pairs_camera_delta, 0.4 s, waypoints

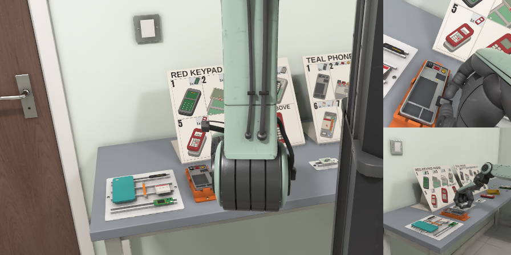R 67 126 1049, -16 93 34, -10 -36 93, 2, tips 22 40 129, 25 69 131, 8 53 78, -13 50 70. Base. Camera 1350, -6 -93 -37

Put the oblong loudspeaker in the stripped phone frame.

position x=-36 y=+16 z=-22 rotation rx=+0.0 ry=+0.3 rz=+0.8 grip=-2 thumb thumb_x=+1 thumb_y=+4 thumb_z=-2 index index_x=+1 index_y=-4 index_z=-2 middle middle_x=+0 middle_y=+0 middle_z=+1 ring ring_x=+0 ring_y=+0 ring_z=+0 | base forward=+0 left=+0 turn_left=+0.0
